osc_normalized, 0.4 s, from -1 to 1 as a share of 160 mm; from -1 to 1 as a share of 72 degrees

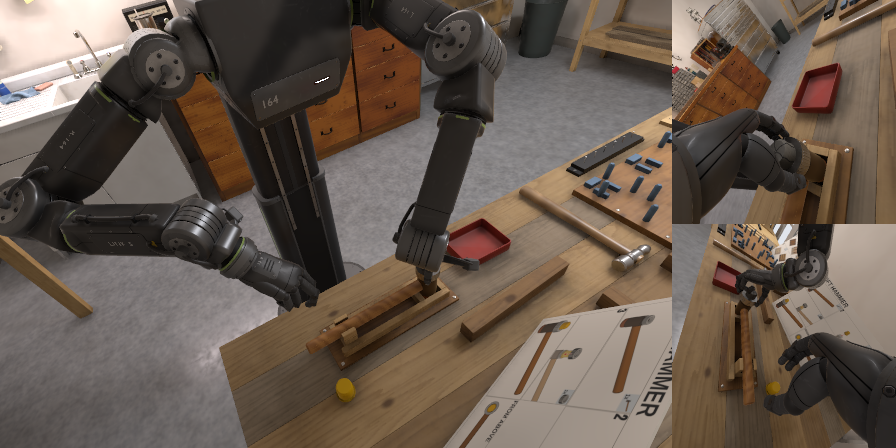R 383 -212 201, 0 1 -100, 70 71 0, 44, tips 13 11 104, 20 67 105, 5 67 105, -8 34 55, -18 33 50. L 428 61 100, 0 -1 -100, 69 -72 1, 52, tips 13 -7 105, 20 -71 106, 5 -72 106, -8 -34 55, -18 -33 50. Base. Camera 738 -272 688, -65 31 -70, 55 82 -15

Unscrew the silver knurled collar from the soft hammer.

[0.000, 0.000, 0.000, 0.000, 0.000, 0.000, -0.08, 0.000, 0.000, 0.000, 0.000, 0.000, 0.000, 0.000, 0.000, 0.000, 0.000, 0.000, 0.000, 0.000, 0.000, 0.000, -0.001, 0.004, -0.005, 0.000, 0.008, -0.651, -0.28, 0.000, 0.000, 0.000, 0.000, 0.000, 0.000, 0.000, 0.000, 0.000, 0.000, 0.000, 0.000, 0.000, 0.000, 0.000, 0.000, 0.000, 0.000]
